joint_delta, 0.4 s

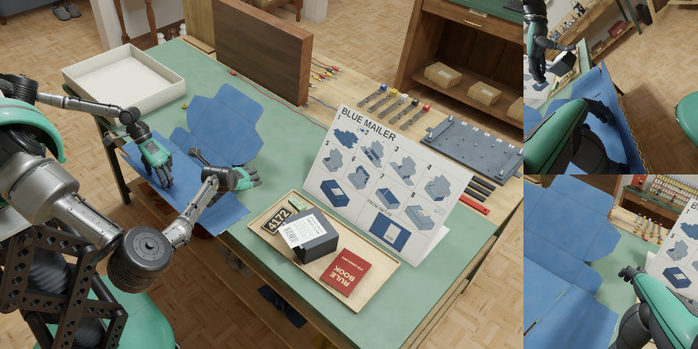R joints 27 60 -49 100 57 -39 34, 479 -238 917, -6 29 -96, 99 10 -4, 96, tips 15 -36 106, 21 130 107, 4 130 108, -13 131 105, -30 123 86. L joints 32 32 -62 90 69 -52 -47, 383 18 842, 0 -1 -100, -10 100 -1, 76, tips 14 -1 125, 24 -92 125, 7 -93 125, -10 -40 66, -21 -39 59. Torso joints 401. Base. Camera -26 -940 1847, 47 53 -71, 74 -67 0

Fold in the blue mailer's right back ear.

R502496499495502499496500t500509508i500490508m500491508r500490508l502491509 L528478515431543483443501t500500500i500500500m500500500r501500500l501500500 B500500500
